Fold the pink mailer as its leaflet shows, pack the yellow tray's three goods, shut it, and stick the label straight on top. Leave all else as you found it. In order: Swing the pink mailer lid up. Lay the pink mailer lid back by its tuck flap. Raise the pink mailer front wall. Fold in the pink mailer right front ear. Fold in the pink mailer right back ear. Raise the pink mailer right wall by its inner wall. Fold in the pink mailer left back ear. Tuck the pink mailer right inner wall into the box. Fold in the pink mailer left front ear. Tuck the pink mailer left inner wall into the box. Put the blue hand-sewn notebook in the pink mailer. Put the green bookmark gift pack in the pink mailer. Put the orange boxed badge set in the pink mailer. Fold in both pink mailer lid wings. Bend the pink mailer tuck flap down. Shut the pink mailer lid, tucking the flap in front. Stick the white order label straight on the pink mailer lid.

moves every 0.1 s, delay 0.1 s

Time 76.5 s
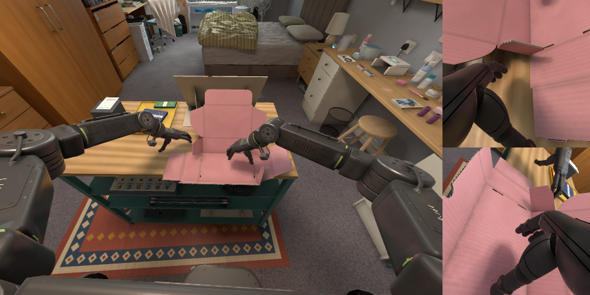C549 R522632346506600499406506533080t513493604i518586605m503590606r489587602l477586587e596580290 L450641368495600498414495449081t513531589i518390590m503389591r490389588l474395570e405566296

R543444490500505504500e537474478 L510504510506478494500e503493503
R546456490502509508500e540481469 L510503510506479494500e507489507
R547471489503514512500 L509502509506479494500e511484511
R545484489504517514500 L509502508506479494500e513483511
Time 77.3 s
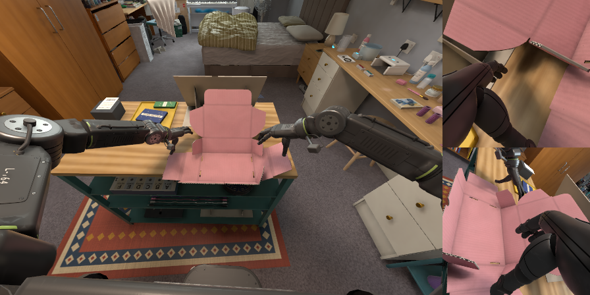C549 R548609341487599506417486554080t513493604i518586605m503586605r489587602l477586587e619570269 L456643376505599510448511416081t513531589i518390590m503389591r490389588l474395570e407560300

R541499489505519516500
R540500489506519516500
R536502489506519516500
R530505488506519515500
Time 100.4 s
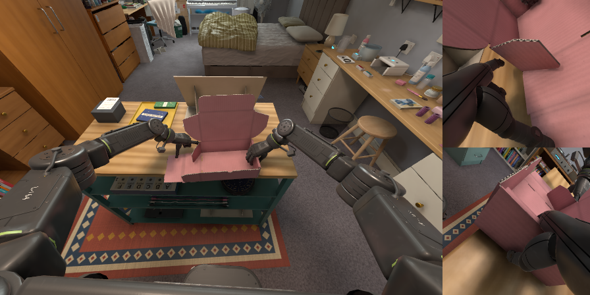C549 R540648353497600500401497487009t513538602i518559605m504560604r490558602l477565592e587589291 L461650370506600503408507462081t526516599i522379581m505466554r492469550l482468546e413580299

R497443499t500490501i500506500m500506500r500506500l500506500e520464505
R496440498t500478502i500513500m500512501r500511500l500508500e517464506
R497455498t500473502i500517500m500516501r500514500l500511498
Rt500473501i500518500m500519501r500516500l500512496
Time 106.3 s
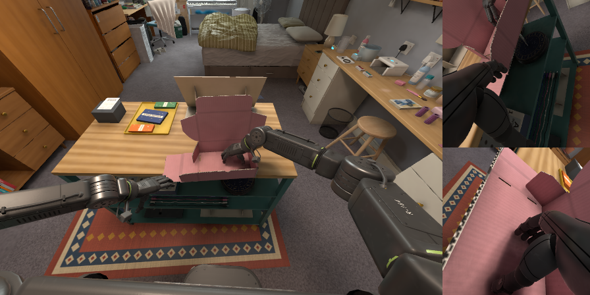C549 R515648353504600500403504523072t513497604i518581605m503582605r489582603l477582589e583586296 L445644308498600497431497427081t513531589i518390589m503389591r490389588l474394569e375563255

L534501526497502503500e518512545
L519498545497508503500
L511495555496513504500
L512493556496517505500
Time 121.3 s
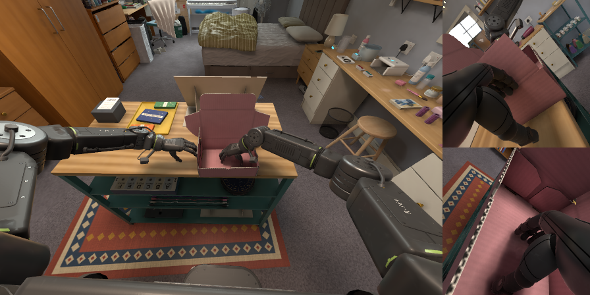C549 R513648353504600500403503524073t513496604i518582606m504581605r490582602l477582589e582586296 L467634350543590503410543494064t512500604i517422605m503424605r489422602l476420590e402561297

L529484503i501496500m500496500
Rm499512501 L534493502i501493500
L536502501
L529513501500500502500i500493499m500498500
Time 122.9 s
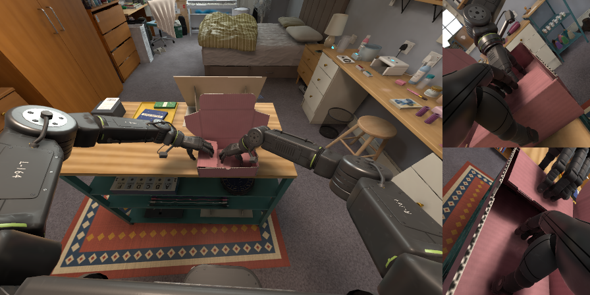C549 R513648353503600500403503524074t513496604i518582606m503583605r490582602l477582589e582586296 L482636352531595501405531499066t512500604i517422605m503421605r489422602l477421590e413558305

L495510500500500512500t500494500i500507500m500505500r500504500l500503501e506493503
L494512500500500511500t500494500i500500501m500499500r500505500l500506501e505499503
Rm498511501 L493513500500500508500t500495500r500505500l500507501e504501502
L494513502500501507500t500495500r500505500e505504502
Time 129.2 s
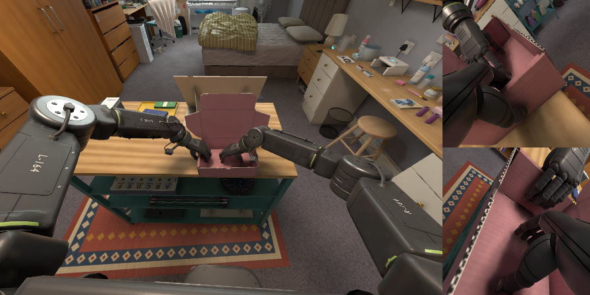C549 R513648353504600500403504524073t513496604i518582606m503582605r490582602l477582589e582586296 L479644354501600501400501504019t513468603i518437605m503437605r490439602l477428592e423556309

Lt504468481m500506498l500501500
Rm499513501 Lt504467480i499515496l500501500
Lt505467479l500501500
Lt505466478i500516496m500506498l500501500
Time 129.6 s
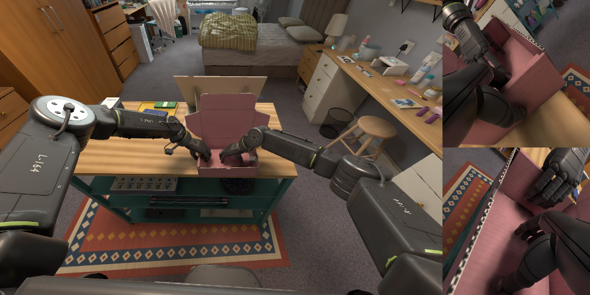C549 R513648353504600500403504524073t513496604i518582606m503581605r490582602l477582589e582586296 L479644354501600501400501504018t513468603i517437605m503437604r489439602l477429592e423556309

Lr500504499l500501500
Lt505465477i500516496m501506498l500501500
Li499516496m501506499l500501500
Lt505465477r500502500l500501500
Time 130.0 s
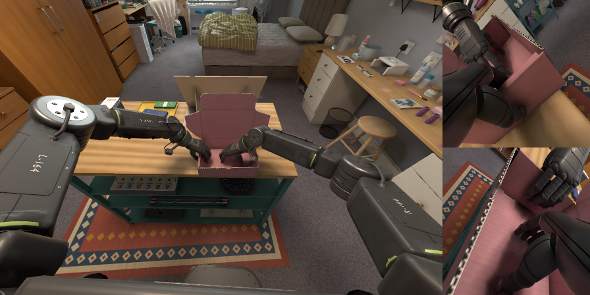C549 R513648353504600500403504524072t513496604i518582606m503581605r490582602l477582589e582586296 L479644354501600501400501504015t513466603i518439605m503439604r489440601l477431592e423556309

Lr500501500l500501500
Li500514496r500499500l500501500
Ll500501500
Ll500501500
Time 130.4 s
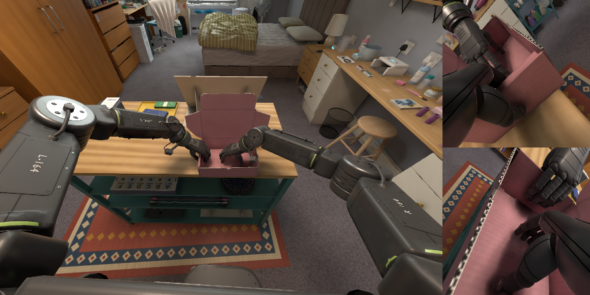C549 R513648353504600500403504524072t513496604i518582606m503581605r490582602l477582589e583586296 L479644354501600501400501504012t513465602i517440605m504440604r489441601l477432592e423556309

Lr500502500l500501500
Lr500503500l500501500
Rm499514501 Lt505470480i500512497r500502500l500501500
L505503500t503476486i500507498m500501499r500497501e499507499
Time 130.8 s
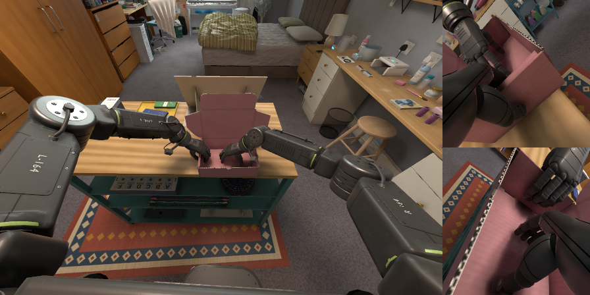C549 R513648353504600500403504524072t513496604i518582606m503581605r490582602l477582589e583586296 L479644354501600501400501504012t513465602i518441605m504440604r489441601l477433592e423556309

L503508500500500499500t502482491i500503499m499498500r500496501
Rm499515500 L502512500500500498500t501486494i499501500m499497501r500497501
L501516500t501489495i500499500m500497501r501500500
L500520500499500498500t501491497i500502500m500499500r500501500e499521497
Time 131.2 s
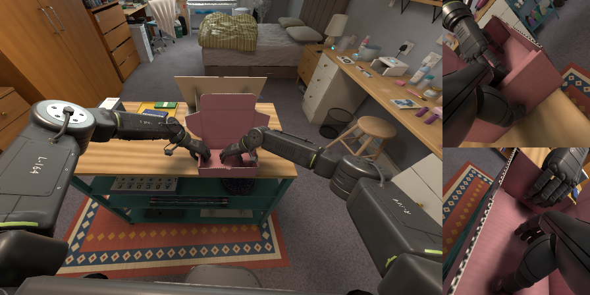C549 R513648353504600500403504524073t513496604i518582606m503581606r490582602l477582589e582586296 L478645354502600501400502504013t513465602i518440604m503439604r489438602l477434592e422558308

L499520500499500498500t501493498i500502500m500499500
L499515500500500498500t501494498
Li500502500
Lt501494498i500501500
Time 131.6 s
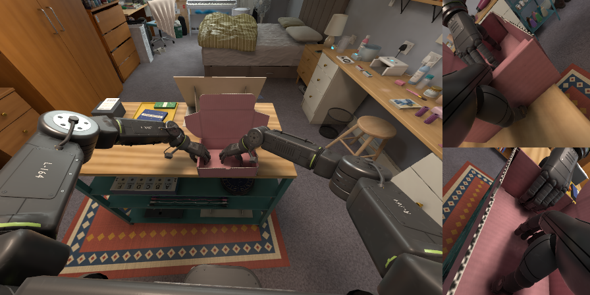C549 R513648353504600500403503524073t513496604i518582606m503583605r490582602l477582589e582586296 L478649354504600500400504504017t513466603i518438605m503437605r489439602l477434592e420563308

hold
Rm499511500 Lt500494498m500499500
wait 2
L499506500t501491497i499503500m500501500
Rm499510501 L500503500t503478489i499510498m500505499
L500500500500501501500t505467478i499518495m500509497r500502499l500501500
L501498500t505467478i500519495
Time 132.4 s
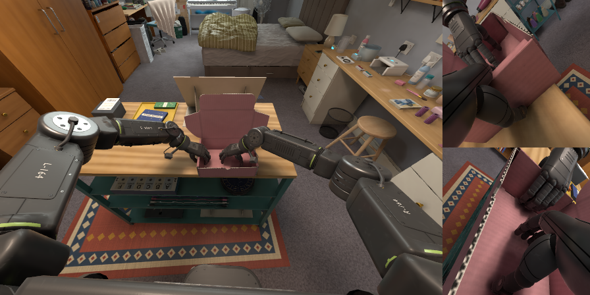C549 R513648353503600500403503524073t513496604i518582606m503583605r490582602l477582589e581586297 L478649354505600501400505504016t513466603i517438605m503437605r489439602l477434592e420564308

L502496500500500501500t505466478i500520495m501509498r501507498
Rm499511500 L503494500l500502500
L503494500500500500500t505465476i499518494m500507498
L504494500t506464474m500506498r500503500
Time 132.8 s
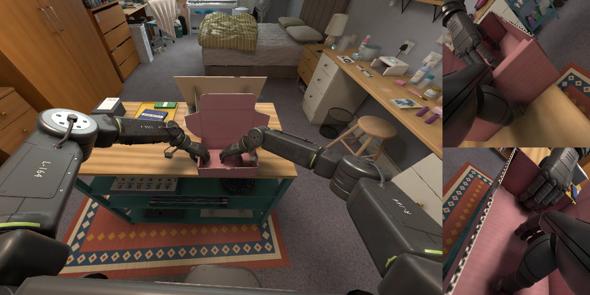C549 R513648353503600500403503524072t513496604i518582606m504581605r490582602l477582589e582586296 L478649353502600501400502504005t513463602i518447604m504444603r490444601l477435592e421562307

Lt506464475i499513495m500505499r500502500l500502500
Rm498513501
Lt506464474m500504499r500502500
Rm498514501 Ll500502500
hold
Lr500503500l500502500
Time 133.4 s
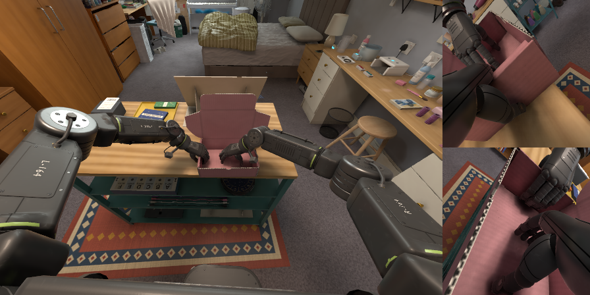C549 R513648353504600500403504524072t513496604i518582606m504581605r490582602l477582589e582586296 L478648353502600500400502504004t513463603i517446604m503446603r490447601l477439592e421561307

Rm498515500 Ll500502500
Lr500501500l500502500
Lr500498500l500502500
Ll500502500
Rm498515500 L504497500t504469480i501510497m500503499r499500500l500502500
L504500500500500498500t503473484i501507498m500501500r500503499
L503503500t503475486i501505498r500502500l500502500
Rm498515500 L502506500t502477488i500504499m500500499r501500500l500501500
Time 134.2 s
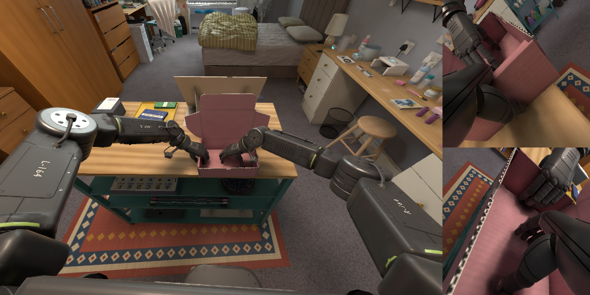C549 R513648353504600500403504524073t513496604i518582606m503582605r490582602l477582589e582586296 L478649353502600501400502504004t513463603i518446604m503446603r490447601l477443592e421562307

L502507500t502478489i500503499m500499500r500499501
L502507500t502480490i500502500r500498500l500499500
Lr499500500
Lt501481490
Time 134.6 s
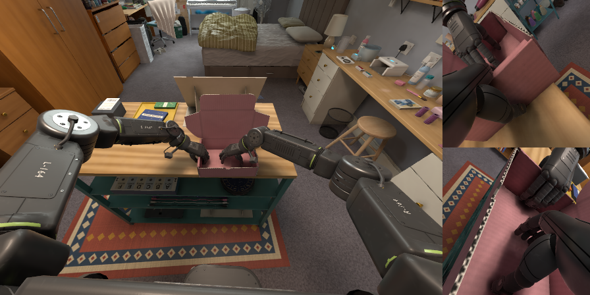C549 R513648353504600500403504524073t513496604i518582606m503583605r490582602l477582589e582586297 L477649354503600501400503504005t513463603i518446604m503445603r490445602l477443592e421563308

Lt501481491r500501500
Rm499513500 Li500502499
Li500501499
Lt501482491r500499500
R499507500t500504500i500498500m500504501r500498500l500498501 Lt501481491
R500492500t500505501i500499500m500501501r500497500l500497501
R503473500t500512501i500495500m501497500e507481506 Lr500501500
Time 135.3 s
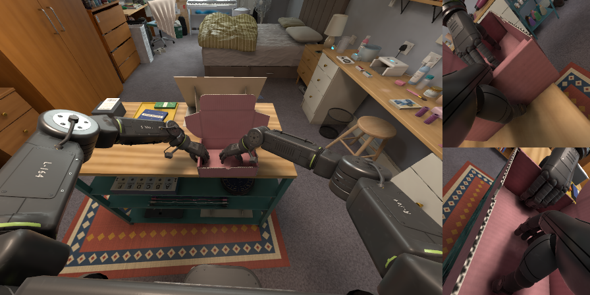C549 R513648353504600500403504524071t513498604i518580606m503582605r490581602l477582589e582586297 L477649354503600501400503504006t513464603i518445604m503445603r490445602l477443592e421563308

R511453501498502497500t500520500i500491501m501493500 L501504500t502481491i499505499
R520440500499503498500t501523499i500489501m501491500 L501502498
R531439499499503500500t500493499i500502499m500498500 L501500498500500499500r500501500
R541442498500502501500 L502498500
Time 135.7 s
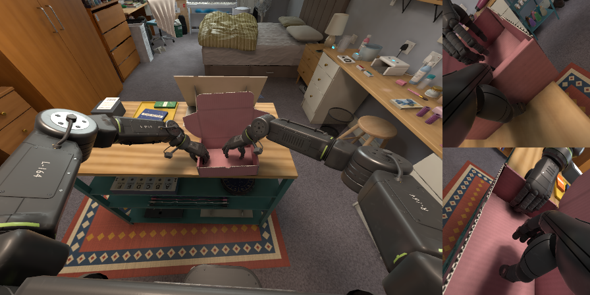C549 R517634352507600499404507526042t513519605i518571606m504576605r490579602l477579590e587579296 L478649353503600501400503504005t513462603i517444604m503444604r489445602l477443592e421562307

R551451496500499502500 L502498506
R559460492500497502500e540482477 L501498513500501500500i500507498m500502500r500503499l500502500
R564467489500494503500e539485474 L500499518500502500500i500508498m500503499
R567470488500493503500e537488471 L500499521t501484492
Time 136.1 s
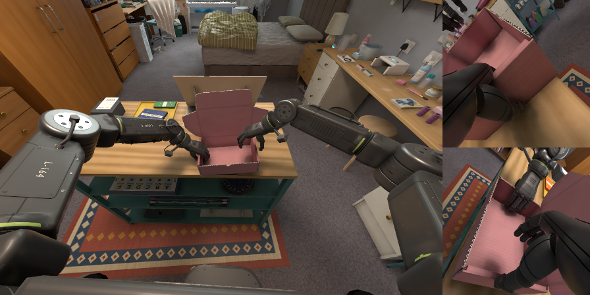C549 R533619351505600499403505525064t513501604i518578605m504578605r490579602l477579590e599571291 L478648355504600500400504505005t514461603i517443604m503444604r489445602l477443592e422563306

R568473488500492504500e533490471 L499499522501502499500
R565475489500493504500e527491475 L499499521l500499500
R547482492500495503500e518493482 L499500515
R526490495 L500501508500501500500i500509497
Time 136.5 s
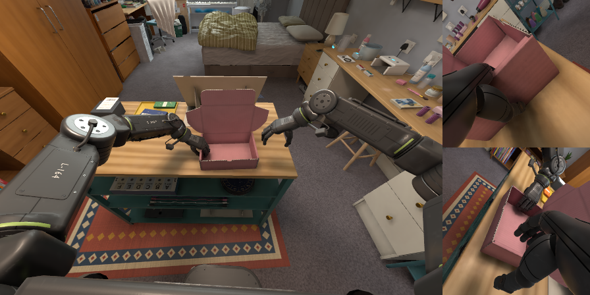C549 R554611348501600500402501518064t513501604i518578605m504578605r490579602l477579590e610567281 L477648363504600500400504507004t514460602i517443605m503444604r489445602l477444592e428567308

R510495497500498500500
hold
R500499499 L499500499
hold
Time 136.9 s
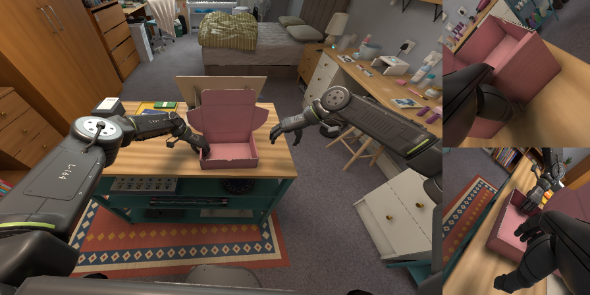C549 R558609347500600500401500516064t513501604i518578605m504578605r490579602l477579590e613566279 L478648364504600500400504508004t514460602i518443604m503444604r489445602l477443592e431569309

L499499499t500492497i500505499m500502500r500501500
L498497499t500501500i500501500m500501500r500501500
L497496499i500499500m500499500r500499500l500499500
L496494498t500501500i500498500m500498500r500498500l500498500
L497484498t500501500i500498500m500497500r500497500l500497500
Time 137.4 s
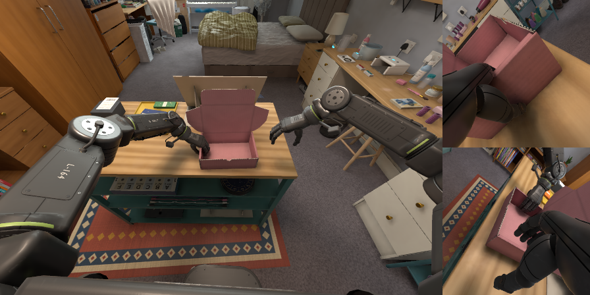C549 R558609347500600500401500515064t513501604i518578605m504578605r490579602l477579590e613566279 L477647364504600500400504508007t514462603i518442605m503443604r489445602l477443592e430568308

L499467498t500502500i500497500m500497500r500497500l500496500
L499452497501498499500t499517500i500491500m500491500r500492500l500492500
L497443495501495498500t499525502i500486501m500486501r500488500l501490500
L492448492501491495500t499528502i500482501m500482501r501486500l501487500
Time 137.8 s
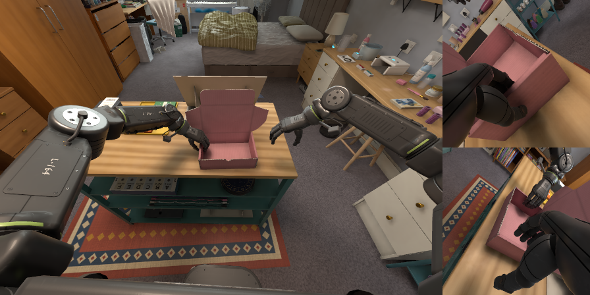C549 R558609347500600500401500515064t513501604i518578605m504578605r490579602l477579590e613566278 L477637364504600501400504507022t513470603i518435605m503436604r489438602l477436592e426561308

L487461488501485492500t500525501i500483501m500481501r500483500l500486498
L483475485502481490500t500522500i500482497m500481499r500482500l500487496
L480484484502479489500t500520497i500483493m500481495r500480498l499486493
L479488483502478488500t500518494i500483491m500485493r500481495l500486492
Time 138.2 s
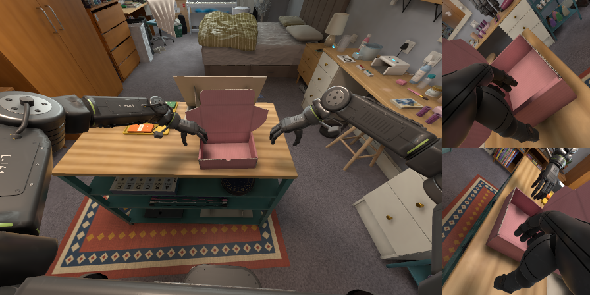C549 R558609347500600500401500515064t513501604i518578605m504578605r490579602l477579590e613566279 L473625361512599504401512490077t513502605i518412604m503413605r489417603l477420590e413551303

L479489483503477488500t500517492i500484490m500482489r500483492l499484489
L479489483503477488500t499516491i500485489m500488491r500486491l498485488
L480489483503477489500m500490493r500492494l499491492
L480489483502478489500t500506496i500496497m500497498r500496497
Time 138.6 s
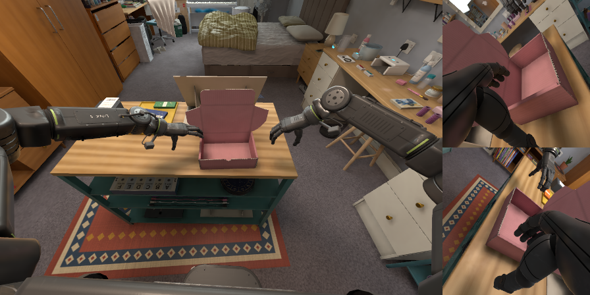C549 R559609347500600500401500515064t513501604i518578605m504578605r490579602l477579590e613566279 L467621356522597512409525467081t512523596i518393592m503394594r489396594l476403579e399549293

L479490483502477489500i500501501m500500501l499497497
L477491483502477491500i500504503m500503503l499497497
L475494483501476493500i500504503l499497497
L473496483500476496500l499497497
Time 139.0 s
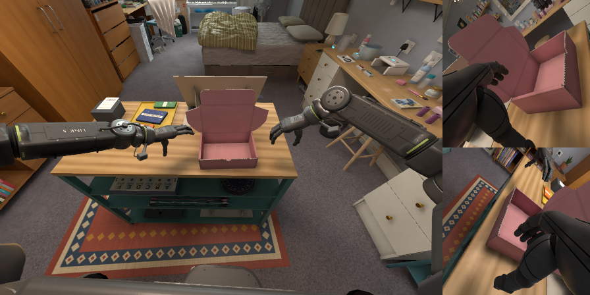C549 R559609347500600500401500515064t513501604i518578605m504578605r490579602l477579590e613566279 L460618352529593521424536445081t513526594i518393592m503393595r489394592l476401577e389549282

L471498483499475498500
L470499484499475500500e489487479
L469499485498475501500e487496475
L469500485498475501500e485503472
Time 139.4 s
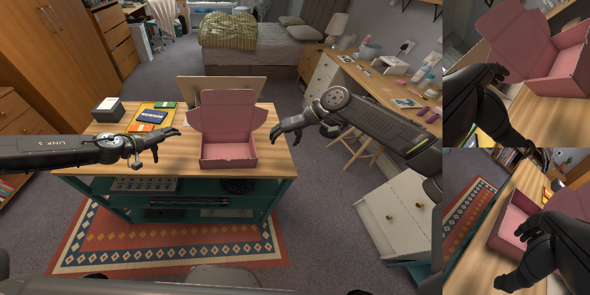C549 R559609347500600500401500515064t513501604i518578605m504578605r490579602l477579590e613566279 L450618347524593529444538427081t513526594i518395594m503394595r489394592l475398574e383546273

L468501484497475502500e486509472
L469501484497475502500e487513472
L469501484497475502500e488518472
R500500499 L468501484497475501500e489519471
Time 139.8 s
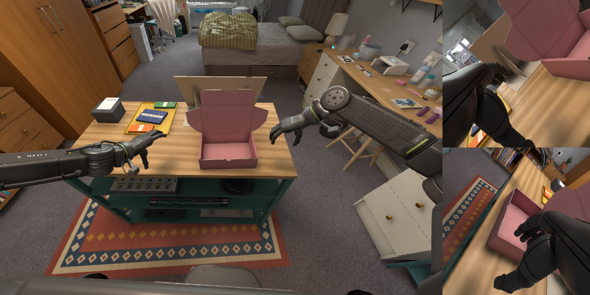C549 R559609347500600500401500515064t513501604i518578605m504578605r490579602l477579590e613566279 L440618343515594532466535413081t513526594i518395594m503394595r489394592l475398574e378548264

L466501485497475501500e491517474
Re499501500 L461502489495475501500e493515475
L454504493494475500500
L445506498492476499500
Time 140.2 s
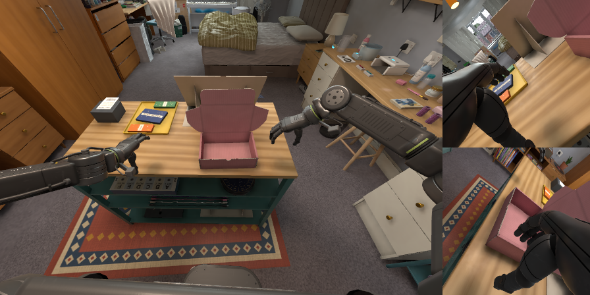C549 R559609347500600500401500515064t513501604i518578605m504578605r490579602l477579590e613566279 L428618339505595530492531405081t513526594i518395594m503394595r489394592l475398574e375554254

L438508502490476498500
L433509505489477498500
L431510506489477498500
L430510506489477498500
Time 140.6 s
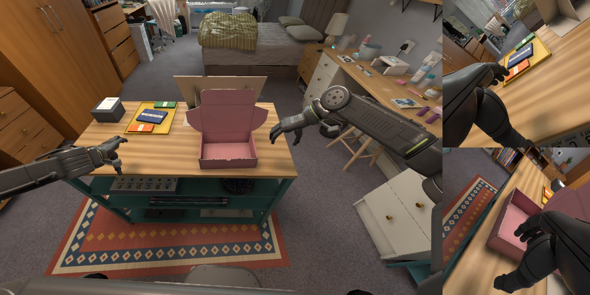C549 R559609347500600500401500515064t513501604i518578605m504578605r490579602l477579590e613566279 L408621339501598520518520404081t513526594i518395594m503394595r489394592l475398574e374556248

L430510506489477497500
L430510506488477497500
L430510507488477497500
L442507506491481498500
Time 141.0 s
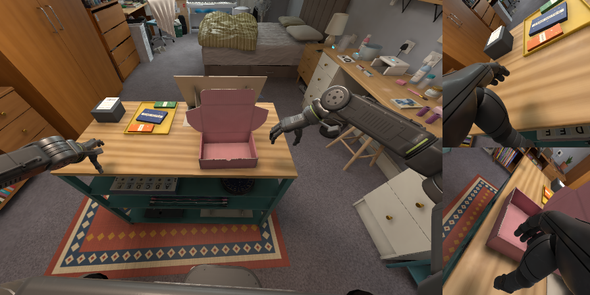C549 R559609347500600500401500515064t513501604i518578605m504578605r490579602l477579590e613566279 L385625341501600507543506410081t513526594i518395594m503394595r489394592l475398574e374556248

L463503504
hold
L495499500499498501500
hold
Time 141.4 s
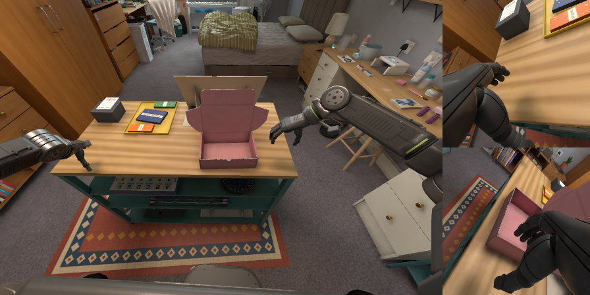C549 R559609347500600500401500515064t513501604i518578605m504578605r490579602l477579590e613566279 L373627342502600501554500416081t513526594i518395594m503394595r489394592l475398574e374555251

hold
hold
hold
hold
L501498498
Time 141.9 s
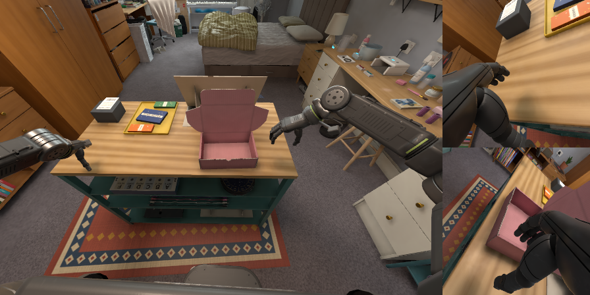C549 R559609347500600500401500515064t513501604i518578605m504578605r490579602l477579590e613566279 L373627342502600500555499416081t513526594i518395594m503394595r489394592l475398574e374555252

L501498497
hold
hold
hold
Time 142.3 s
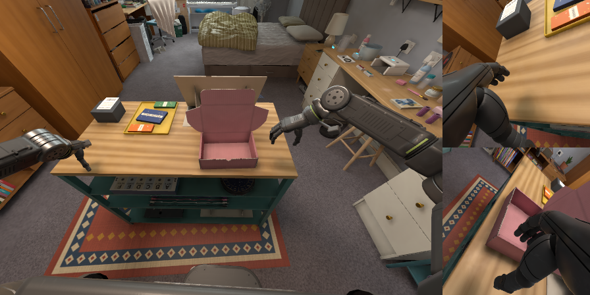C549 R559609347500600500401500515064t513501604i518578605m504578605r490579602l477579590e613566279 L373626342502600500555499416081t513526594i518395594m503394595r489394592l475398574e374555251

hold
B500502498
B499508492
B499516483
B499524474
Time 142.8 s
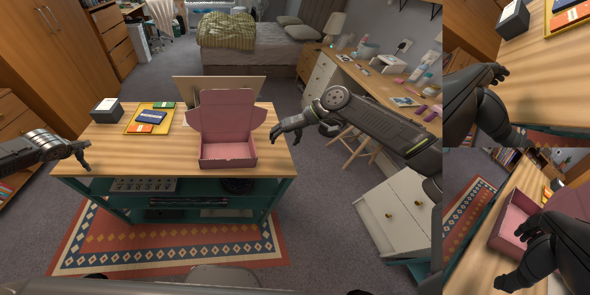C549 R558609347500600500401500515064t513501604i518578605m504578605r490579602l477579590e612566280 L373626341501600500555500416081t513526594i518395594m503394595r489394592l475398574e374555250

B498533466
B498540459
B498547451
B498553445
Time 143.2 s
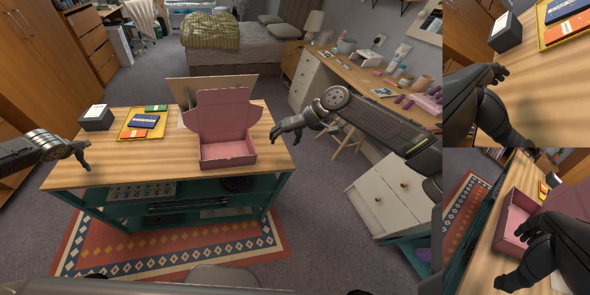C549 R558609347500600500401500515064t513501604i518578605m504578605r490579602l477579590e614566281 L373626342502600500555500416081t513526594i518395594m503394595r489394592l475398574e376555249

B498558440
B499561435
B500564431
B499567430
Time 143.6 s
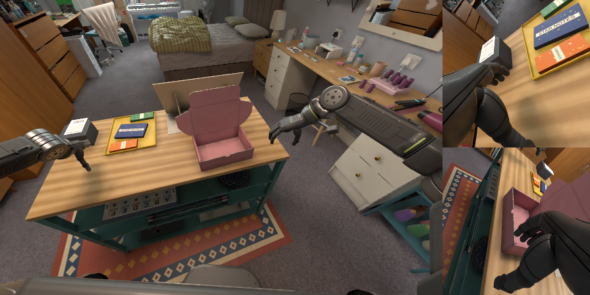C549 R557609349500600501401500515064t513501604i518578605m504578605r490579602l477579590e611567287 L371625343501600501555500416081t513526594i518395594m503394595r489394592l475398574e374556252

B499568431
B498566431
B498564433
B497561436
